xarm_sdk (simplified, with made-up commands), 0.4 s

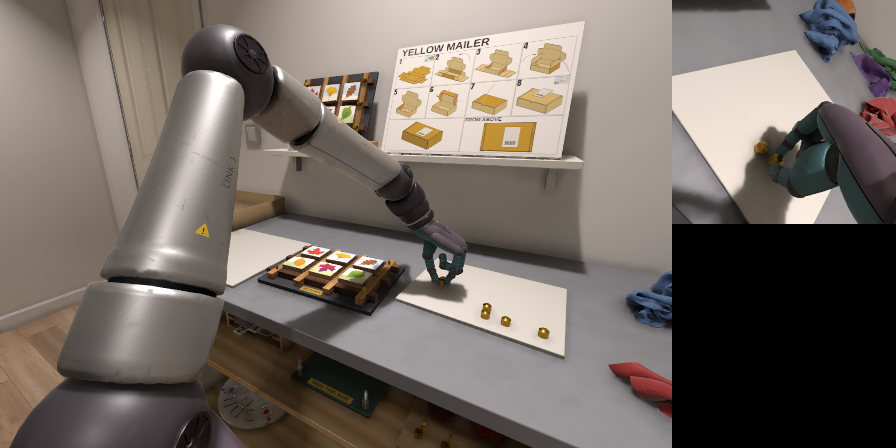R 629 -2 852, 0 0 -100, 50 -87 0, 2, tips 15 34 124, 16 59 125, 7 44 69, -10 40 62, -21 39 55. Base. Camera 46 -220 1153, 71 64 -30, 67 -75 -1
arm.set_servo_cartesian([629.4, -2.1, 852.2, -180.0, 0.0, 29.9])
arm.set_gripper_position(19)
arm.move_thumb(15.0, 33.9, 123.9)
arm.move_index(16.2, 58.6, 125.4)
arm.move_middle(6.7, 43.5, 69.3)
arm.move_ring(-9.7, 40.0, 61.8)
arm.move_little(-20.5, 39.0, 55.3)
base.move(0.0, 0.0, 0.0)

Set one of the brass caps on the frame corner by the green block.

arm.set_servo_cartesian([574.1, 33.2, 896.6, -180.0, 0.1, 40.3])
arm.set_gripper_position(4)
arm.move_thumb(16.0, 39.4, 122.9)
arm.move_index(17.1, 53.1, 123.4)
arm.move_middle(6.8, 44.6, 65.9)
arm.move_ring(-9.8, 40.0, 59.3)
arm.move_little(-20.6, 40.0, 53.2)
base.move(-0.1, 0.1, 0.0)
